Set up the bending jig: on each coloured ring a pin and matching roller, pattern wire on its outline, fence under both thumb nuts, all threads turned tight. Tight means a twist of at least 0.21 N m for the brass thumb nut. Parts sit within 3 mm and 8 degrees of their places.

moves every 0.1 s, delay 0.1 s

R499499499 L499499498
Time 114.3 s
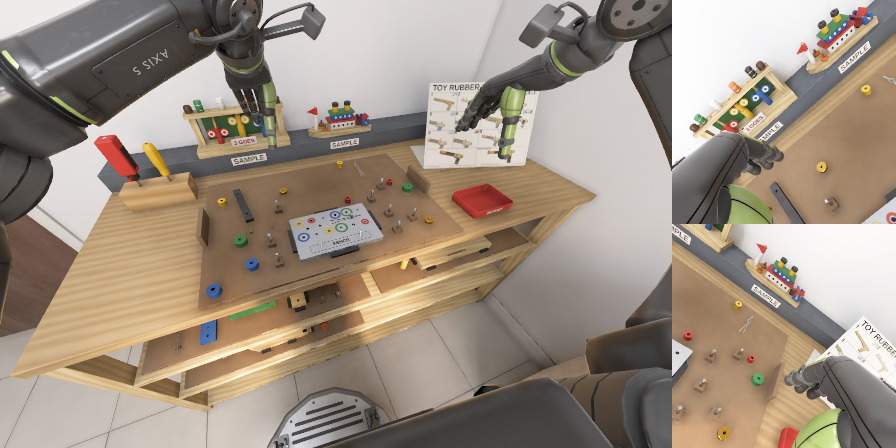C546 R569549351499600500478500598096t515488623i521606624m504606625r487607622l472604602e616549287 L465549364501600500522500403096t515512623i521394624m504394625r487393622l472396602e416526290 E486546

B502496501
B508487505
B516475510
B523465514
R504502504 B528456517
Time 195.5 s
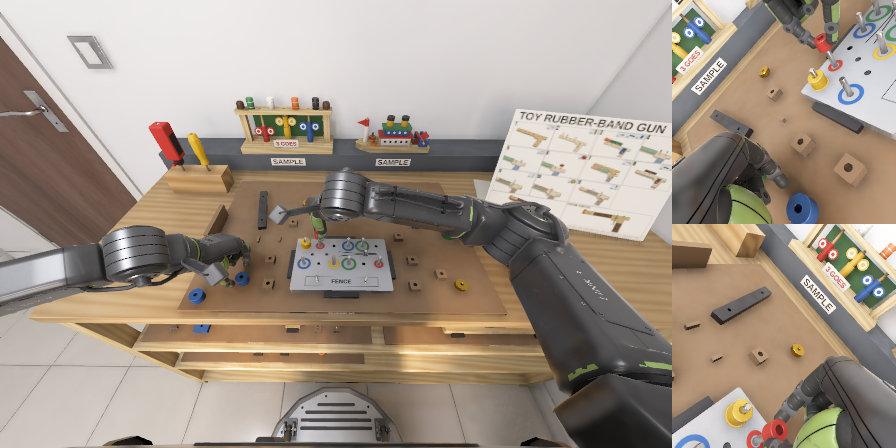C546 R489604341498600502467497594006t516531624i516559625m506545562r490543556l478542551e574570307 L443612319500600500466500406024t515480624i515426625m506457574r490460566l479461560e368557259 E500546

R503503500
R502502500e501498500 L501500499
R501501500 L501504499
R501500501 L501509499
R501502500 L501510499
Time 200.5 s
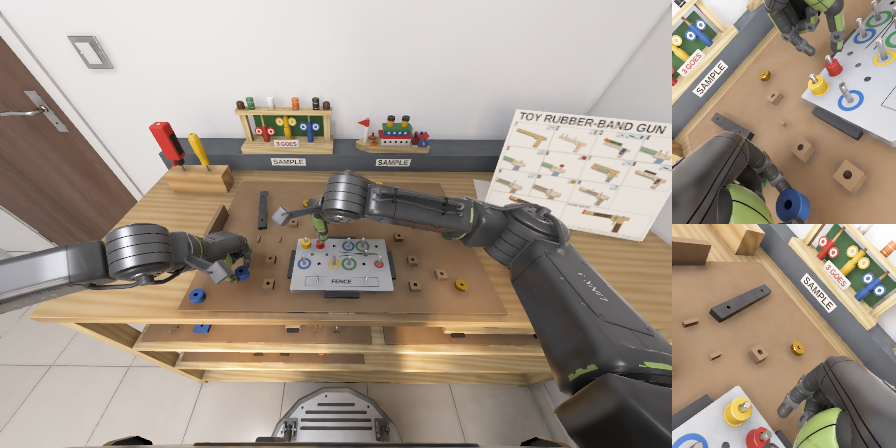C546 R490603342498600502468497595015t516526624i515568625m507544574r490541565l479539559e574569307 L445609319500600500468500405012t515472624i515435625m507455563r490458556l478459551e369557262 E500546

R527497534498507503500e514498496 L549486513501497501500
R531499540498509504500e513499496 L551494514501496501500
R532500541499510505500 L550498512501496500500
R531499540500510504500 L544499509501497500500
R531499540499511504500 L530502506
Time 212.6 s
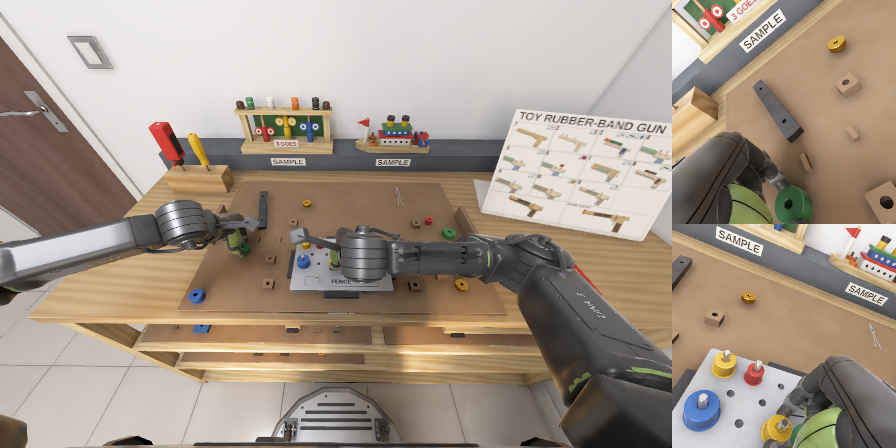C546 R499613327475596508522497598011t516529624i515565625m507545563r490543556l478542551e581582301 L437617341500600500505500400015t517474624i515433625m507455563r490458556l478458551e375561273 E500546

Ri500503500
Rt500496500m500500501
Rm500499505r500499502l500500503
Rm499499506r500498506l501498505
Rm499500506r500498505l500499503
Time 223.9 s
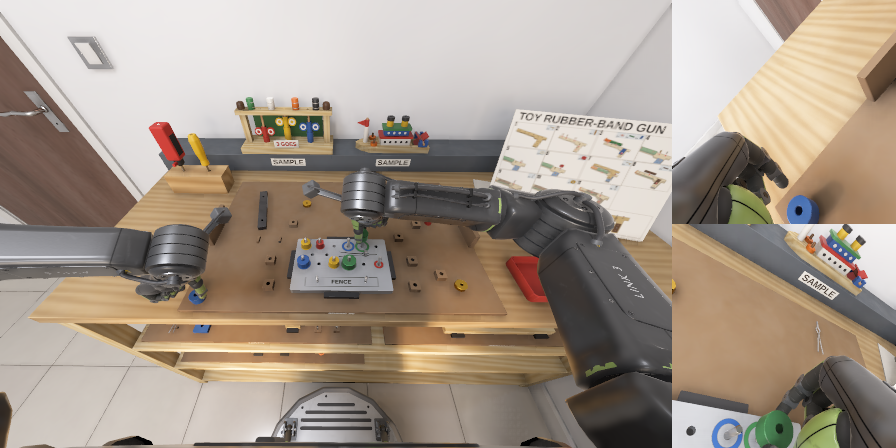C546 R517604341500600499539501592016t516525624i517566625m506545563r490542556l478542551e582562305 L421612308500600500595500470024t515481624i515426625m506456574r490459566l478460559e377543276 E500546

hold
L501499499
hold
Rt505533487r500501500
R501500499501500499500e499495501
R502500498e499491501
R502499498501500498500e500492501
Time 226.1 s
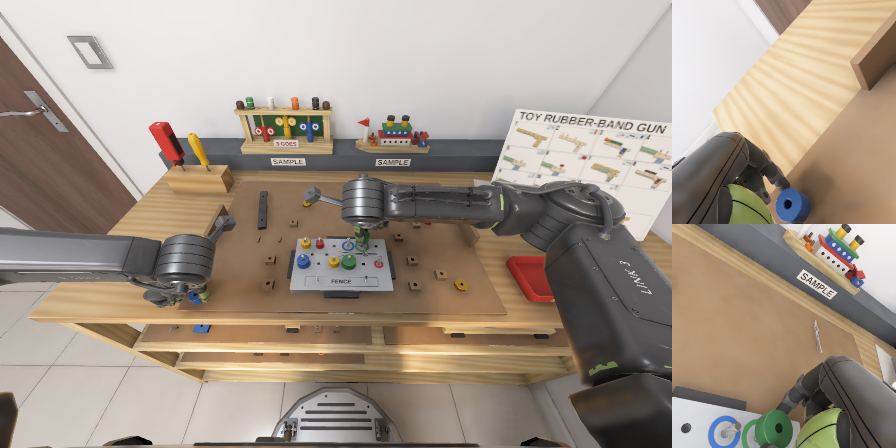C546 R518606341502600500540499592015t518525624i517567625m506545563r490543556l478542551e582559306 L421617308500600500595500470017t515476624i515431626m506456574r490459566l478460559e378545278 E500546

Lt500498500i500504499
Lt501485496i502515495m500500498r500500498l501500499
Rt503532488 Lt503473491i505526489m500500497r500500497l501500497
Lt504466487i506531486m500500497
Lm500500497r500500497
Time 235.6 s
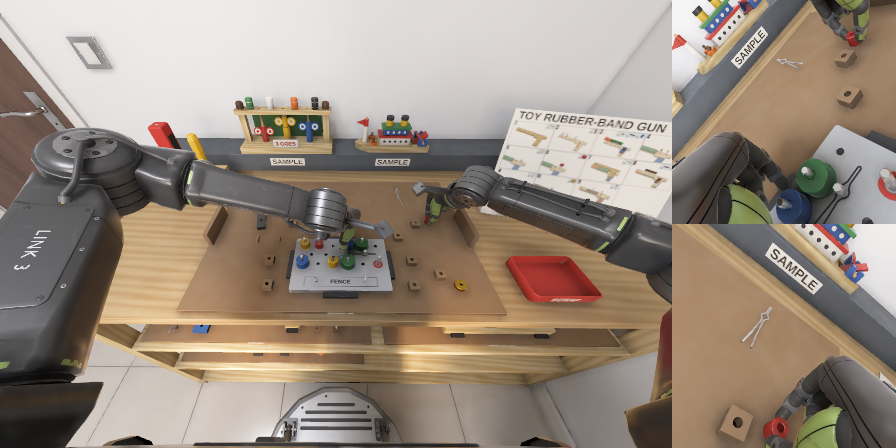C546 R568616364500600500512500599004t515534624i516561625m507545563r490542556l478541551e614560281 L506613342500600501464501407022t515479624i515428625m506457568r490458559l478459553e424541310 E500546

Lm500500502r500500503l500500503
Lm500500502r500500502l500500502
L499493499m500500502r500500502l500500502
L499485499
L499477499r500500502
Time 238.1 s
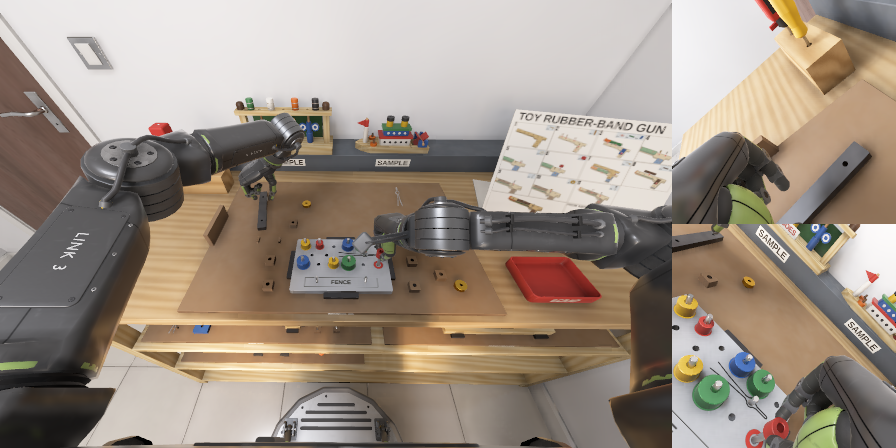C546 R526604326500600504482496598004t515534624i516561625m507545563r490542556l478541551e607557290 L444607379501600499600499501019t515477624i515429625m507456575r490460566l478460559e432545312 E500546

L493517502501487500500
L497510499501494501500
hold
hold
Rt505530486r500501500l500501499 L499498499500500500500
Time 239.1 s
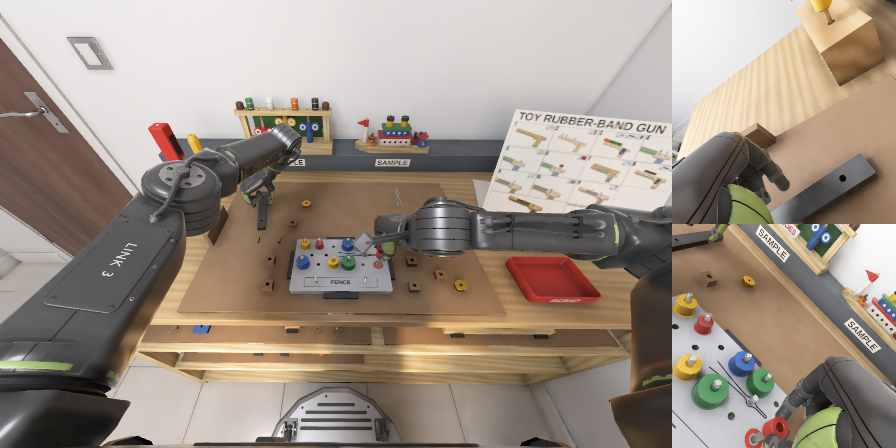C546 R526604326499600504482496598004t517534624i516562625m507545563r490543556l478542551e607557290 L441613381501600500598499518019t515477624i515429625m507456575r490460566l478460559e443554313 E500546

hold
R499501499
R499502498
R500502499t502530486i506469485
R500502500
R500501500
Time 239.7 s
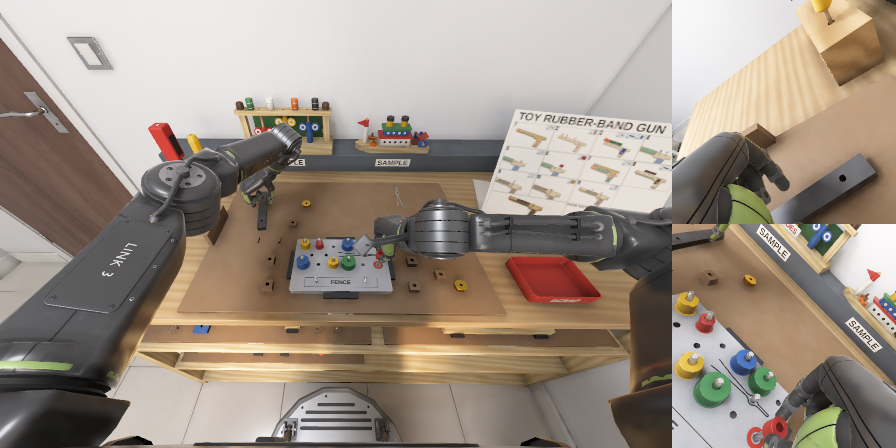C546 R526605326499600504482496598004t517534624i516561625m507545563r490543556l478542551e607558289 L441613381501600500598499518019t515477624i515429625m507456575r490460566l478460559e443554313 E500546

R500501500
R500502499
R499502498
R499501498
hold
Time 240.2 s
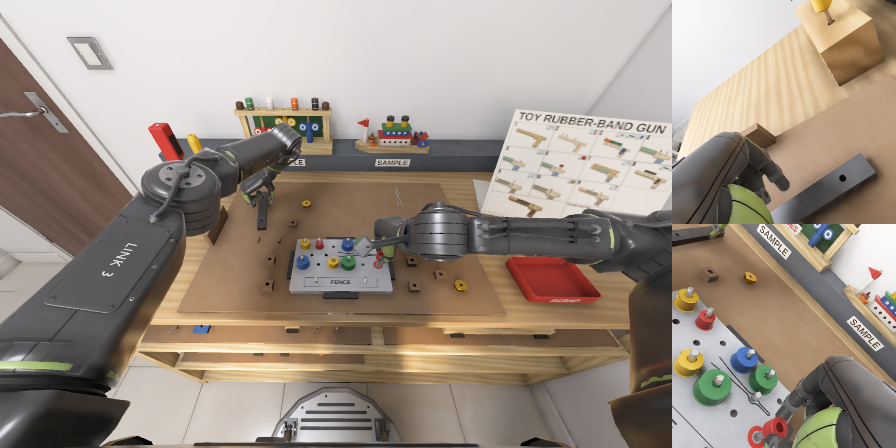C546 R526607326499600504482496598004t517534624i515561625m507545563r490543556l478542551e607559289 L441613381501600500598499518019t515477624i515429625m507456575r490460566l478460559e443554313 E500546

hold
hold
R500506499 L499497499500512500500
R500512499t501530487 L499495498500524500500
R499513499 L498494498500529500500
R498511499t501524490i505474489 L499495498500530499500
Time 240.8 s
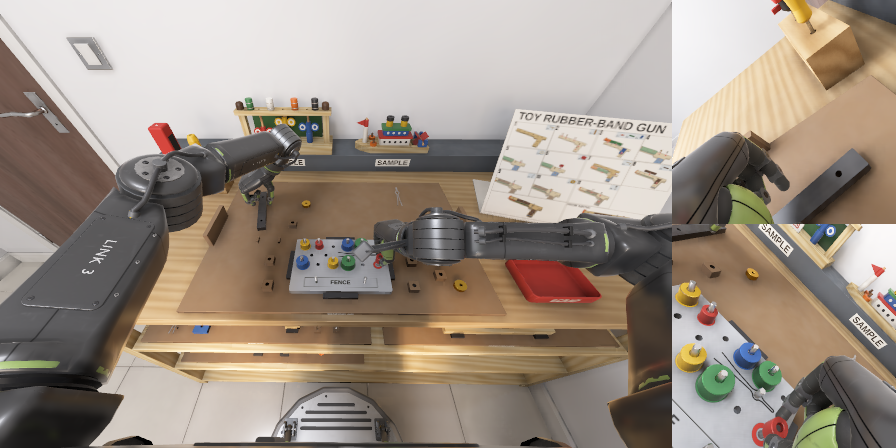C546 R526610326499600504482496598004t516534624i515561625m507545563r490543556l478542551e607560289 L441612381500600500600500501019t515477624i515429625m507456575r490460566l478460559e434550312 E500546

R499507499t501510497i502490497 L500495498500529499500
Rt501499500i500501500 L500495499500530500500
Rt501497500i500503500 L500495499500530500500
R500498499t501496500i500504500 L500494499500530500500
R500491499 L500495499500529500500
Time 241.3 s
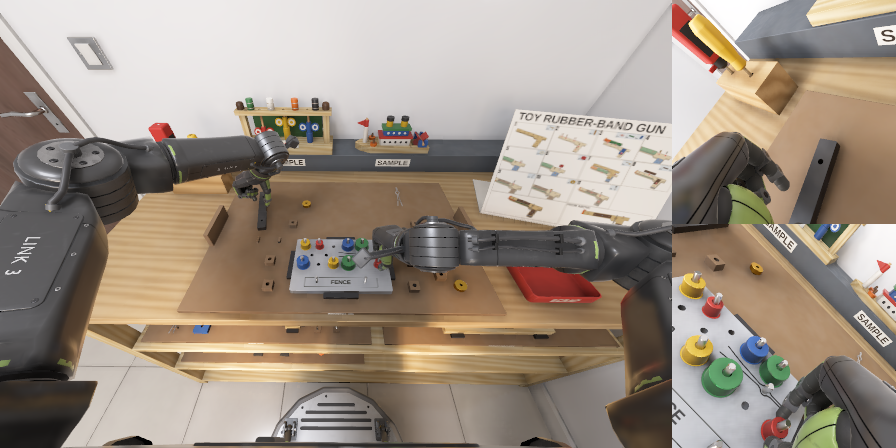C546 R526613326499600504482496598008t516532624i515564625m507545563r490543556l478542551e607563289 L441610381500600500584500446019t515477624i515429625m507456575r490460566l478460559e416543308 E500546

R500483499t500497500i500501500m500500501 L500495499500529499500
R500476499m500499505r500498503l500499501 L499495499500530499500
R500472500500501500500t499498500m500500506r500498507l501498505 L499494499500530500500
R503474507500508501500m500500506r500500505l500498504e495483505 L500494499500530500500
R507479516499517502500m500500504r500500503l501498506 L500494499500529500500
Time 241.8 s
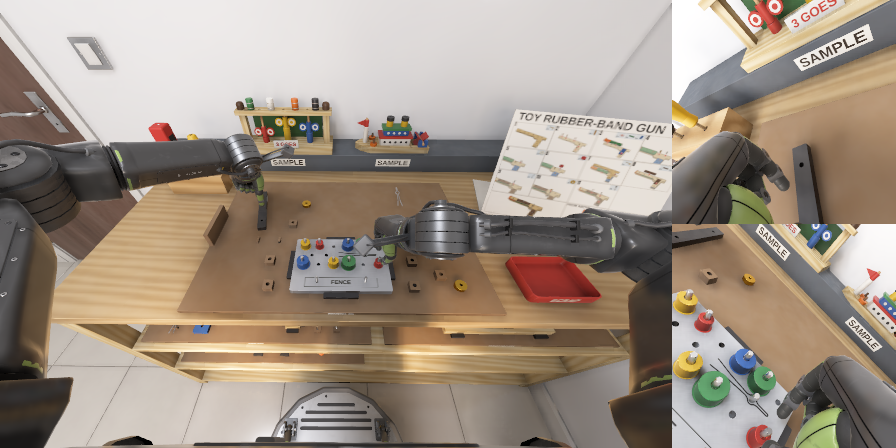C546 R526604326499600504483496598012t516528624i515566625m507544567r490541559l478541552e607558289 L441608381500600500541500409019t515477624i515429625m507456575r490460566l478460559e403541301 E500546

R511486524499524502500i499500500m499501503r500500502 L500492499500525500500
R514493531500528502500m500500502r500500502l501499504 L500487499500519499500e491495493
R516498534500530503500m500500502r500500502 L500489499500511499500
R516500534500530503500m500500502r500500502 L500492499
R516500533501530502500t499500501 L500496499
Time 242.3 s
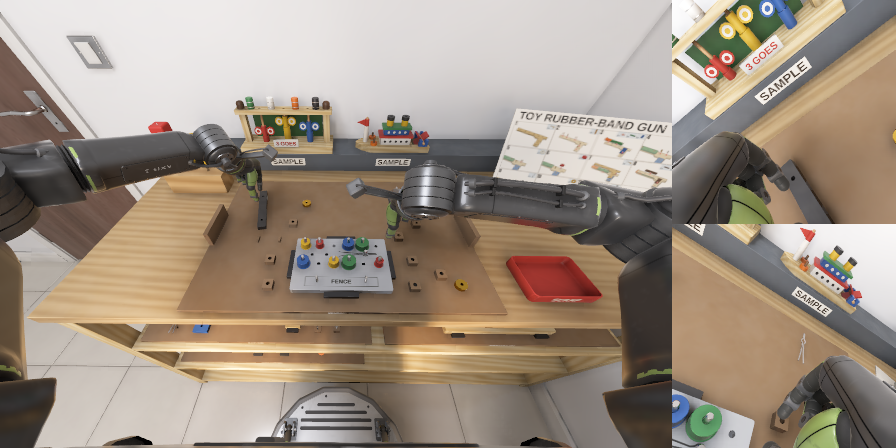C546 R533597340496600504528497596013t516527624i515566625m507544572r490541564l479539559e602554294 L442602381500600500501500400019t515477624i515429625m507456575r490460566l478460559e396540296 E500546

R515499533501530502500m500500502
R515499534502530503500r500499501e479500513
R516500534502530502500e478498513 L501499498
R516500533502530502500 L501499498
R515500532503530502500
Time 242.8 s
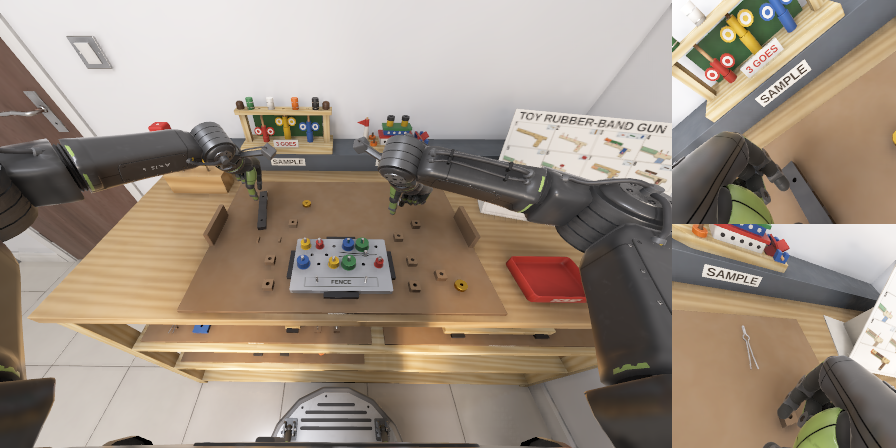C546 R541597360495600508576499565013t515527625i515566625m507544574r490540566l479539559e591554301 L442602381501600500501500400019t515477624i515429625m507456575r490460566l478460559e396540296 E500546

R515499533503530501500
R515499533503530501500
R515500531503528501500
R514501529503526500500
R511503521502519500500
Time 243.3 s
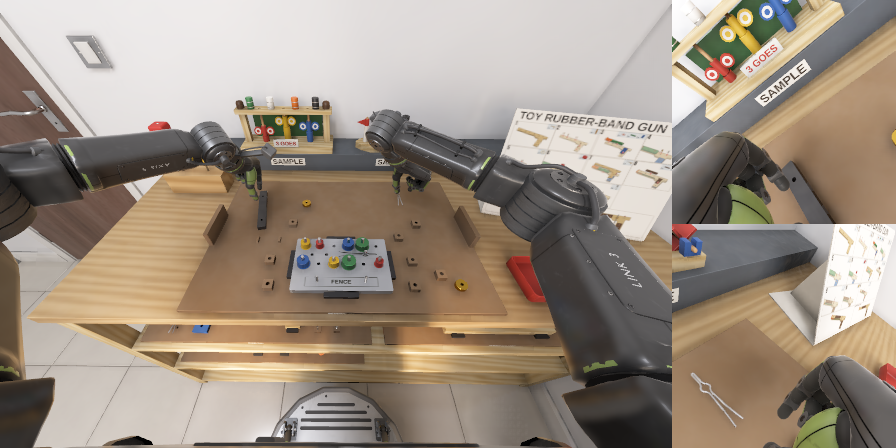C546 R550597378498599515599500514013t515527625i515566625m507544574r490540566l479539559e573555308 L442602381500600500501500400019t515477624i515429625m507456575r490460566l478460559e396540295 E500546

R507504511502511500500
R504503504
R502501501501501500500
hold
hold
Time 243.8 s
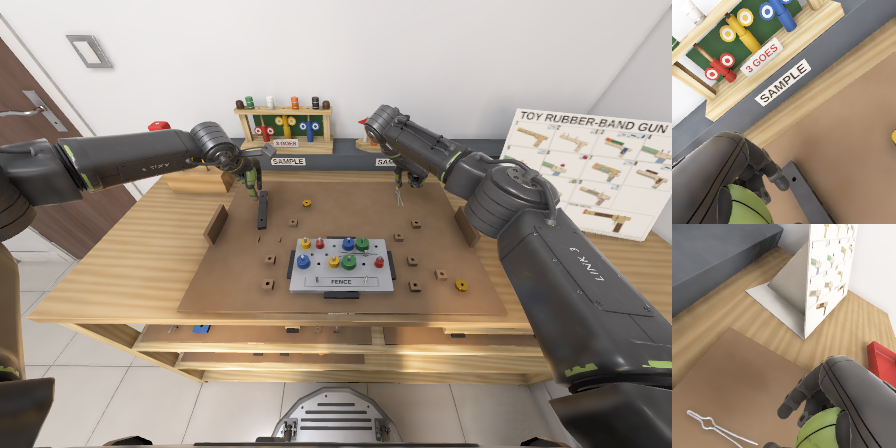C546 R553599385501598517600500494013t515527625i515566625m507544574r490540566l479539559e562556310 L442602380501600500501500400019t515477624i515429625m507456575r490460566l478460559e396540295 E500546

hold
hold
R501499498
R502498497 L502499499
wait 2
R501499499
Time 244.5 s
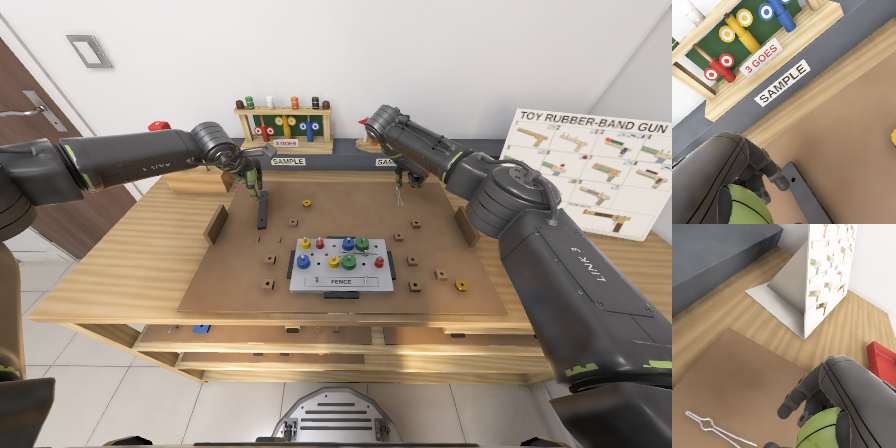C546 R553599385501598518600500494013t515527625i515566625m507544574r490540566l479539559e563556310 L442602381501600500501500400019t515477624i515429625m507456575r490460566l478460559e396540295 E500546

hold
Rt500499500i500501501
Rt500494501i500508502
Rt500481502i500521502
Rt500470500i500532499
Rt500467497i500530496
Ri501519496
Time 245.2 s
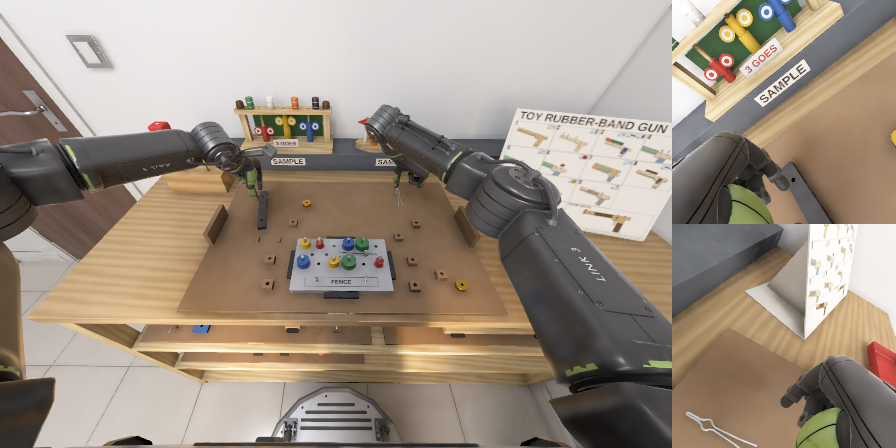C546 R553599385501598518600500494040t515511627i515587628m507544574r490540566l479539559e563556310 L442602381501600500501500400019t515477624i515429625m507456575r490460566l478460559e396540295 E500546

hold
hold
hold
Rt500510501i499494501
Rt500516500i499489501
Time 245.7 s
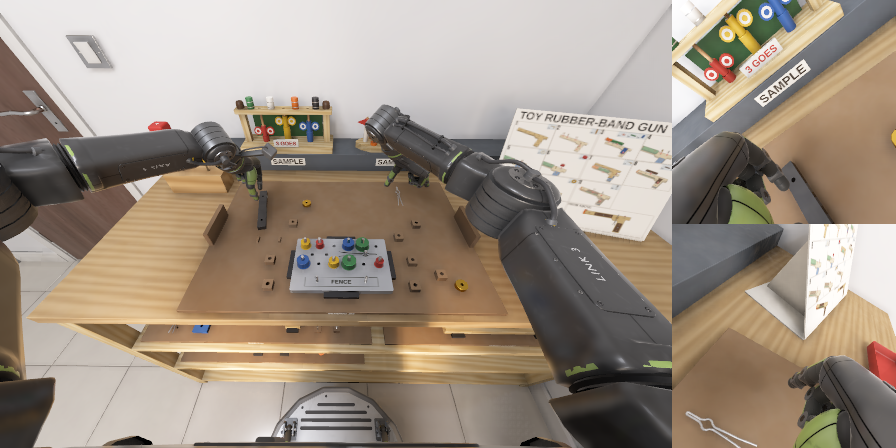C546 R553599385501598518600500494071t515488623i515606624m507544574r490540566l479539559e563556310 L442602381501600500501500400019t515477624i515429625m507456575r490460566l478460559e396540295 E500546

Rt500515498i500487501
Rt500512493i500487494
Rt501512485i500487487
Rt501510485i501487483
Rt501511489i501490488
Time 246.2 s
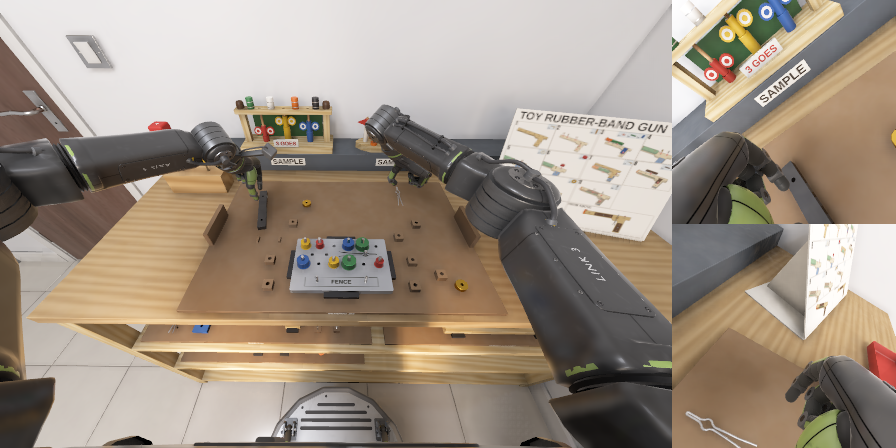C546 R553599385501598518600500494036t516512614i515583616m507544574r490540566l479539559e563556310 L442602381501600500501500400019t515477624i515429625m507456575r490460566l478460559e396540295 E500546

Rt501512495i502490494
Rt501508499i502490499
Rt501503500i501495500
Ri500496500
Rt500499500
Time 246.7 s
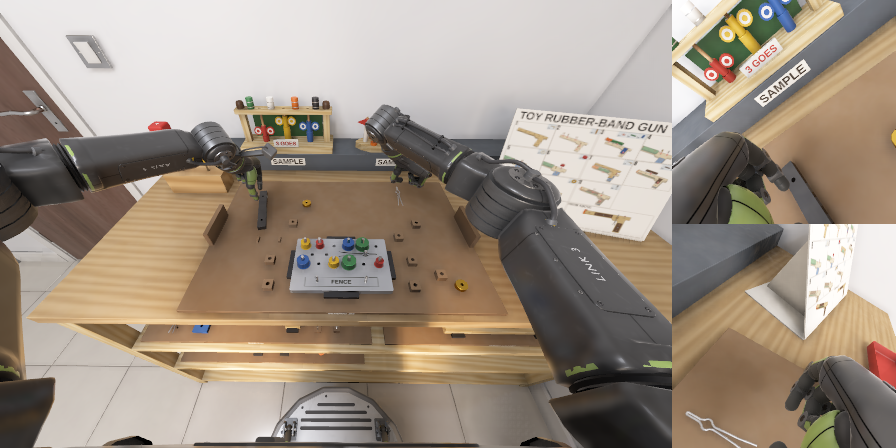C546 R553599385501598518600500494018t517523607i517569608m507544574r490540566l479539559e563556310 L442602381501600500501500400019t515477624i515429625m507456575r490460566l478460559e396540295 E500546

Rt500501500
Rt499501499i500498499
Rt500505498i501495498m500499498r500500498l500501499
Rt500502500i500499500m500499500r500500501l500501500
Rt500505499i500497499m500500498r500500499l500501499
Rt500500501i499503502m500500501r500500501l500500501
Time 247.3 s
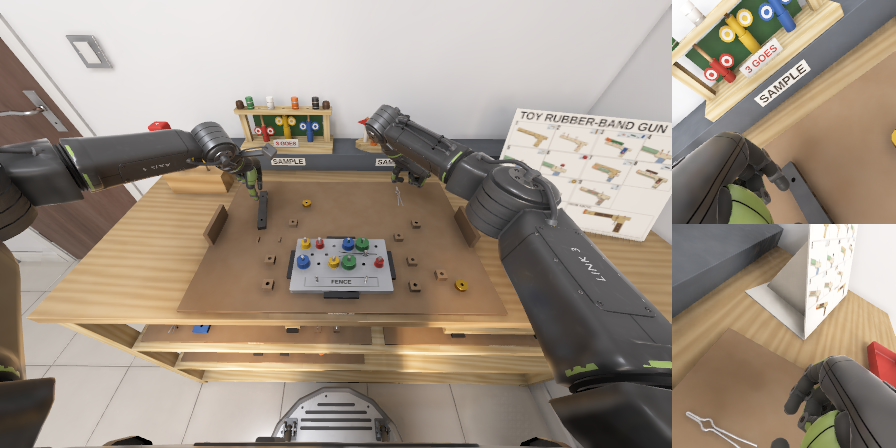C546 R553599385501598518600500494013t517526606i518565607m507543573r490540565l479539559e563556310 L442602381501600500501500400019t515477624i515429625m507456575r490460566l478460559e396540295 E500546

hold
hold
Ri500501500
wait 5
R501500498
R501506498
R501514498500501500500
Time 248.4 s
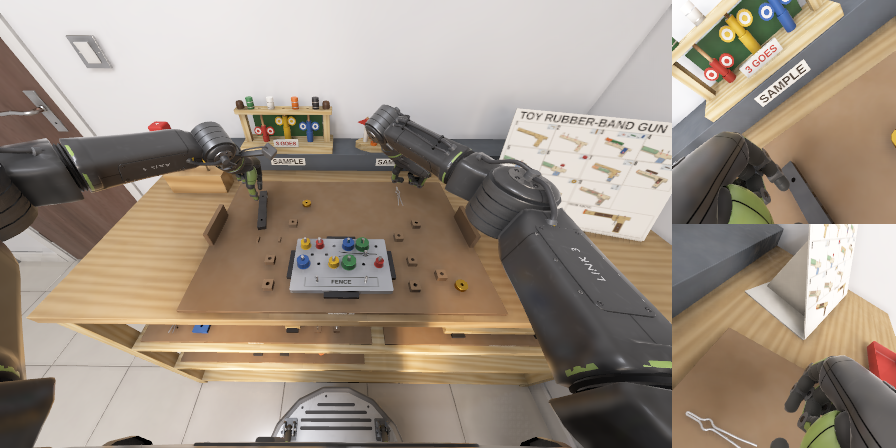C546 R553599385501598518600500494014t517527606i517567608m507543574r490540566l478539560e563556310 L442602381501600500501500400019t515477624i515429625m507456575r490460566l478460559e396540295 E500546

R500524498
R500530499e494514500
R501530498500501500500e494514499
R501525498e494512499
R501518498e495509500
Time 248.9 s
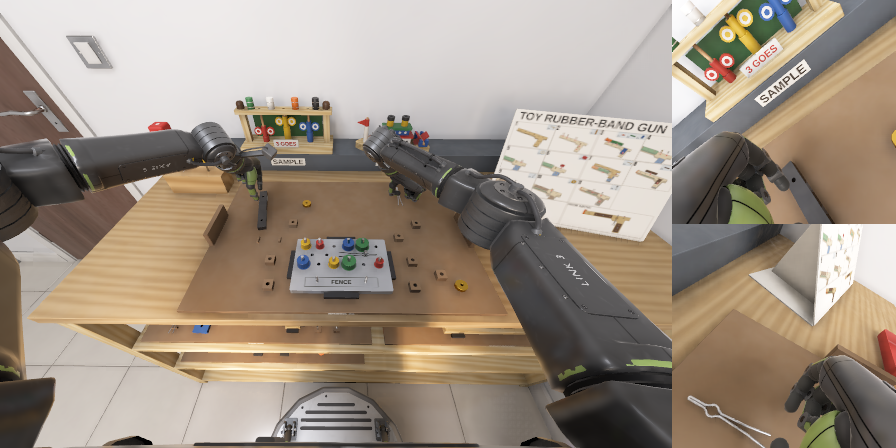C546 R553612385501598517600500492014t517527606i517567608m507543574r490540566l478539560e562563310 L442602381501600500501500400019t515477624i515429625m507456575r490460566l478460559e396540295 E500546

R501509498
R500503499
hold
hold
hold
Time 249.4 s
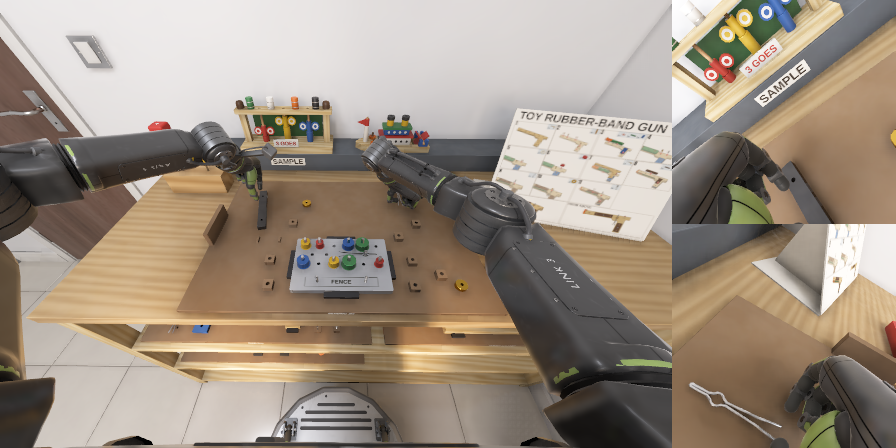C546 R553618385501598517600500492014t517527606i517567608m507543574r490540566l478539560e561565310 L442602380501600500501500400019t515477624i515429625m507456575r490460566l478460559e396540295 E500546

R502505499500501500500
R503511500
R502511499
R501506499
R501505498
